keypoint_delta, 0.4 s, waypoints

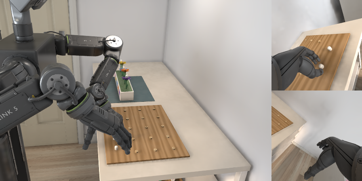R -57 375 480, 0 100 0, 100 0 8, 81, tips 13 -10 103, 18 89 104, 3 90 105, -11 90 102, -24 88 86. L -69 629 888, -1 100 0, -95 -1 31, 23, tips 13 -22 104, 20 -57 105, 5 -57 105, -8 -34 55, -18 -33 50. Base. Camera 661, 2 42 91, 100 -4 0

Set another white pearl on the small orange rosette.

R500500500500500500500500500 L500512500501499499501499499t500500500i500500500m500500500l500500500 B500500500
